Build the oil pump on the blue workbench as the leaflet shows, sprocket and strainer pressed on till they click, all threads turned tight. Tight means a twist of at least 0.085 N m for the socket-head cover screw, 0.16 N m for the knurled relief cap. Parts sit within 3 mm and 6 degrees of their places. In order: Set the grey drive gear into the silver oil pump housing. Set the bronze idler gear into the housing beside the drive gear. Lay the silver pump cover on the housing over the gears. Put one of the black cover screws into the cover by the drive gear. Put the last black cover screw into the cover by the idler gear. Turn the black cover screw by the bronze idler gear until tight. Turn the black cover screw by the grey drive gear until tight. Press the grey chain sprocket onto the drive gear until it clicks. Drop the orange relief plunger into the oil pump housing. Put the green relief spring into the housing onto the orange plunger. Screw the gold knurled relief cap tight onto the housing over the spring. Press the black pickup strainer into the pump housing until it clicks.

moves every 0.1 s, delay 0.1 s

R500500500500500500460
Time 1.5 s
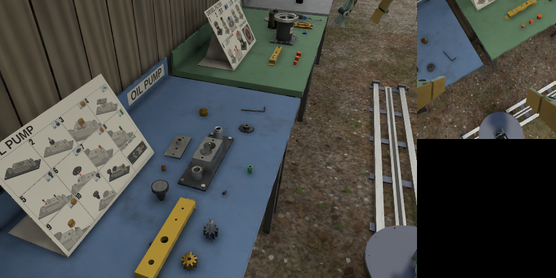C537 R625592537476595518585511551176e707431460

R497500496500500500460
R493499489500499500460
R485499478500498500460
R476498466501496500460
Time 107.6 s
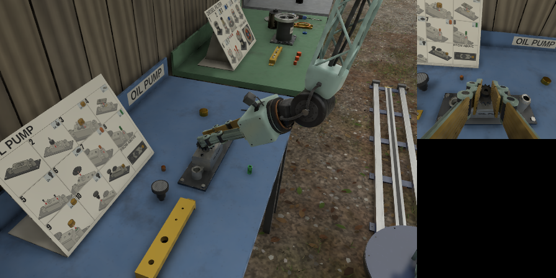C537 R498649454427556540548500588022e595490426

R498514501
R498514501
R498513501
R498511501
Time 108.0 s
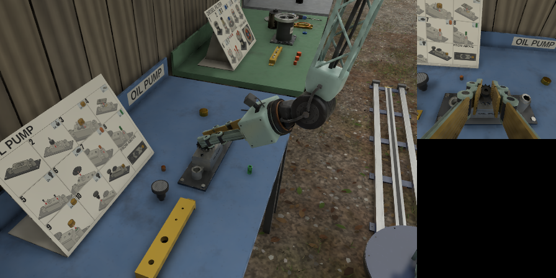C537 R498650454427555540548500588022e595490426

R499507501
R499503501
R499501501
R500499500
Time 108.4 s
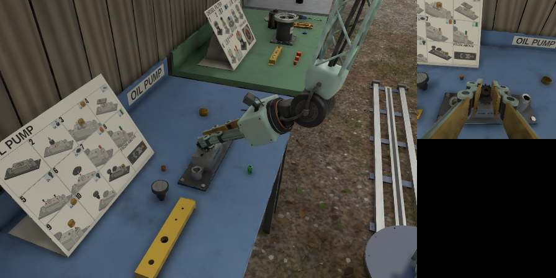C537 R498649454428557540548500588022e596490426

R500499500
hold
hold
R500499500500500500511
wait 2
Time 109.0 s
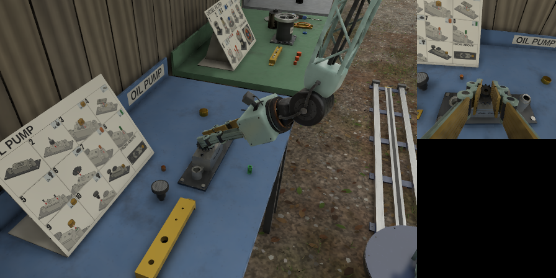C537 R498649454428557539548500588022e596489427

hold
hold
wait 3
R501498500
R501494499500500500496
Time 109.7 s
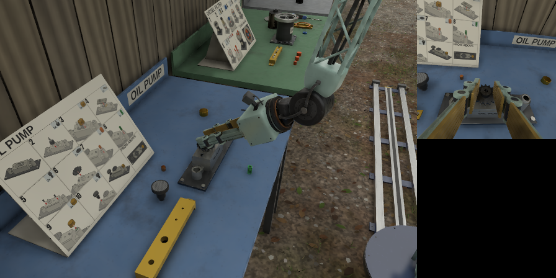C537 R498649454428557539548500588033e596489427

R500490498500499500500
R497489498
R489492497499498498500
R480497494499497497500
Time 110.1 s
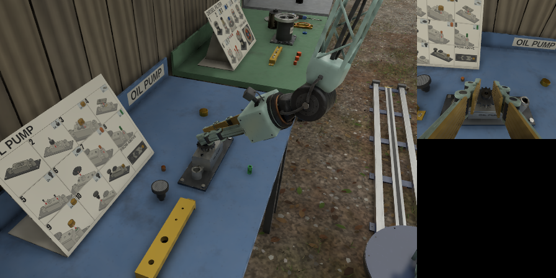C537 R498646453428557539547500588029e598486427

R470505491498497497500
R463511489498496497500
R459514489498495496500
R460516489498494496500
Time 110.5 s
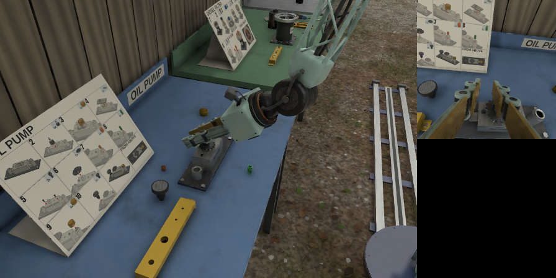C537 R486647449429562535543499590029e596489428

R465517490497494497500
R471518493498495498500
R481514497
R490510498499497500500
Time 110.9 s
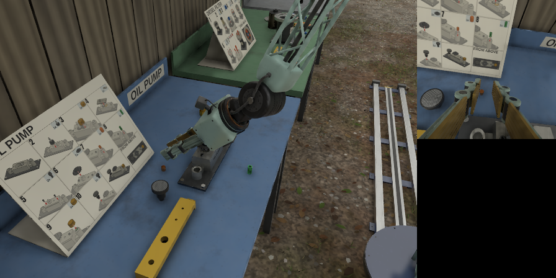C537 R470655445431567529538499593029e589497429

hold
R500501500499499501500
hold
hold
